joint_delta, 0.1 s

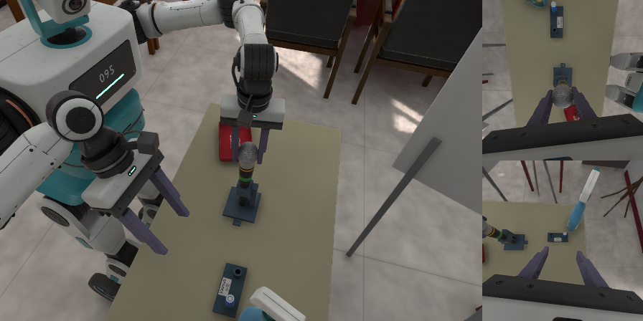R joints 100 59 -67 126 -93 101 65, 438 -237 266, 45 0 -89, 1 -100 0, 71. L joints 108 12 -91 76 -74 96 -8, 489 25 218, 0 0 -100, -95 -30 0, 47. Torso joints 362. Base. Camera 637 -461 803, -21 61 -76, 92 38 5

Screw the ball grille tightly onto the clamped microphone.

R501499500499501501500500 L488501516505483511226490 B500500500
